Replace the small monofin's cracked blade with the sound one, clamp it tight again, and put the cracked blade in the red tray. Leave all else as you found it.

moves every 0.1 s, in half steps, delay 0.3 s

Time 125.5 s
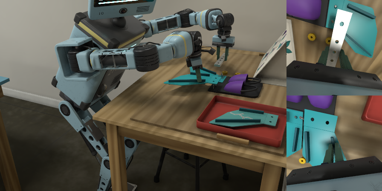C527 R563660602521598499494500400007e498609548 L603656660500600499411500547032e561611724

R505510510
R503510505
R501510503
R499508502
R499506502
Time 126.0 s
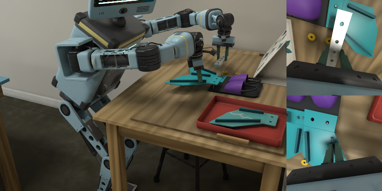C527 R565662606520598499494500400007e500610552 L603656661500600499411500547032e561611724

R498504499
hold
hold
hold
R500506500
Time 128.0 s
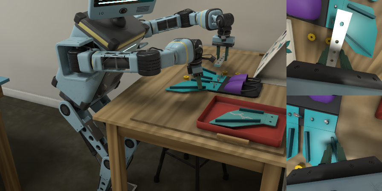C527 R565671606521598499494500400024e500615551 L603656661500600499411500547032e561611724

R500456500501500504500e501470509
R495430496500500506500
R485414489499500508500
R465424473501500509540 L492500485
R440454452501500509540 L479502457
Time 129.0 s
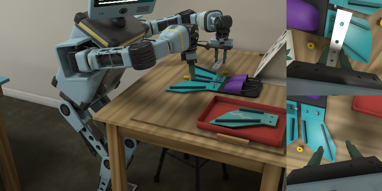C527 R551651596511599499494500400077e494604542 L597657650500600500411500546032e563611720

R422502438501500511500 L470520444
R430502445499500508500e444500447 L480514464
R441502455499500508500 L491506484
R460500470
R482502485
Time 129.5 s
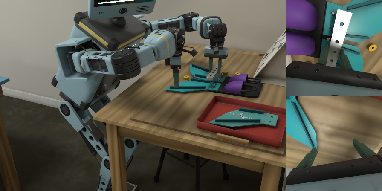C527 R529651579503600500494501400110e478605523 L587662631500600500411500546032e566612705

hold
hold
hold
L513504485
L525510470
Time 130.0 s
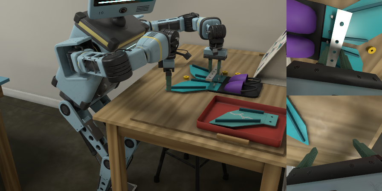C527 R522651573500600500494500400110e471605517 L586662630500600500411500546032e566612704

R500500500 L525512470
L517510480
L507510492
L501510498
L500510500
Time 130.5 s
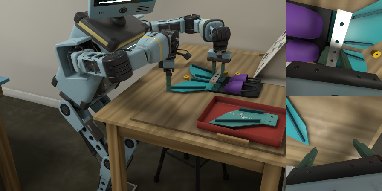C527 R522651573500600500494500400110e471605517 L591664624500600500411499546032e566613698

L500508500
L500504500
hold
hold
L500508500
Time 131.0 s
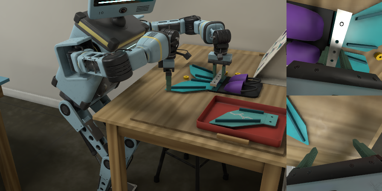C527 R522651574500600500494500400110e471605517 L591667624500600500411500546032e567614697

L500516500
L500518500
L500514500
L500514500
L500512500
hold
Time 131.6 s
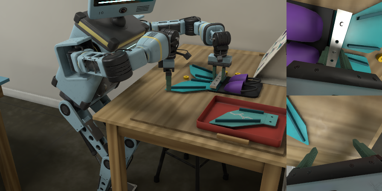C527 R522651574500600500494500400110e471605517 L591670624500600500411500547032e567616697

hold
L500502500500500500514
hold
hold
hold
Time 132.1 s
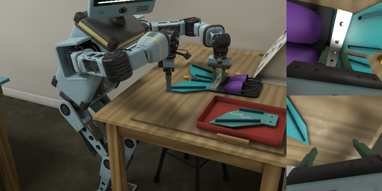C527 R522651574500600500494500400110e471605517 L591672624500600500411500546032e567617697

L500486500500504500500
L499458502500514500500
L482444509500524500500e497470516
L453450522500532500500e495470534
L429468535500536500500
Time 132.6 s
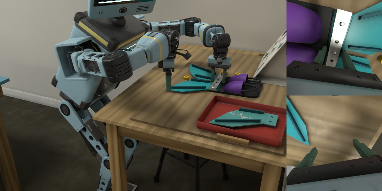C527 R522651574500600500494500400110e471605517 L591671624500600500412500547046e567616697

L419484540500538500500
L414500543502538501500
L412500542500538500500
L412500542500538500500
L416502542502536501500
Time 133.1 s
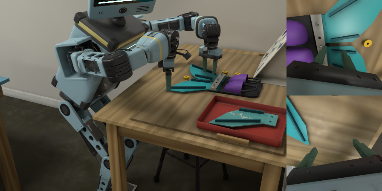C527 R522651574500600500494500400110e471606517 L578661631500600500429500571046e565611707

L430508533501532503500e492498531
L450518523501526503500
L470518513500518500500
L485512506
hold
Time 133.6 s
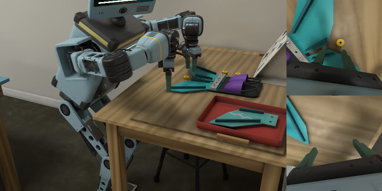C527 R522651574500600500494500400110e471605517 L556661642501600500457500590046e563612718

hold
hold
L500526500501476503500
L500552500501456503500
L502554501500468500500
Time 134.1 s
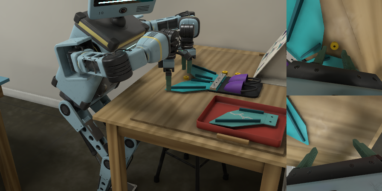C527 R522651574500600500494500400110e471605517 L552664644501600500464500593046e563612720

L500540500498488499460
L499522502500498500460
L500506500500500500460
L500498500500500500470
hold
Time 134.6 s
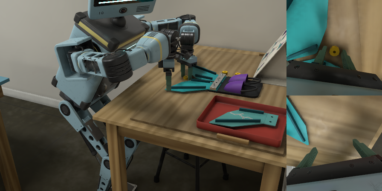C527 R522651574500600500494500400110e471605517 L552675644500600500445500583037e563617720

L500500500
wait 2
L500468500500490500500
L505438497500476500500
L525432487500462500500e501462490
L551444475500454500500
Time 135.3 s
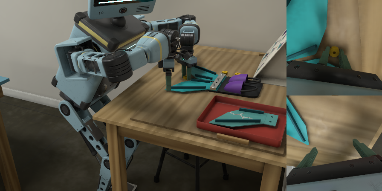C527 R522651574500600500494500400110e471605517 L552674644500600500444499583028e563618720

L576468462500452500500
L591490457500452500500
L596500454500450500500
L596502454500450500500
L588502458500454500500e510492446
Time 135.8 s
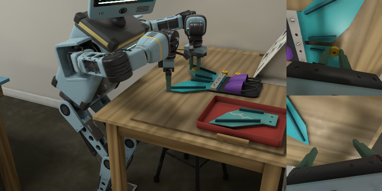C527 R522651574500600500494500400110e471606517 L564660637500600500417500556028e564611715

L578504463499460497500e505494449
L560510472499466497500
L540520482501474498500
L520516490501486498500
hold
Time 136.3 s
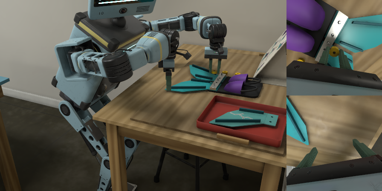C527 R522651574500600500494500400110e471606517 L587661626499600500401499517028e566610701

hold
hold
L499506502
L499512502
L499516502
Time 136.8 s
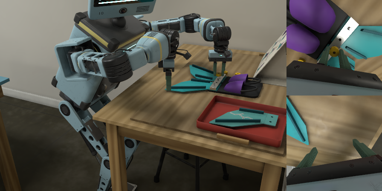C527 R522651574500600500494500400110e471606517 L591663624500600500400500508028e566611697

L500514500
L500514500498500499500
L500514500
L500512500
hold
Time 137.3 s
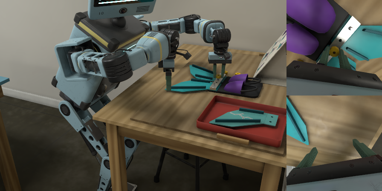C527 R522651574500600500494500400110e471606517 L591666624500600500400500508028e566613697

hold
L499504502502548501500
L499504502500594500500
L499504502501612498500
L499504502501616498500
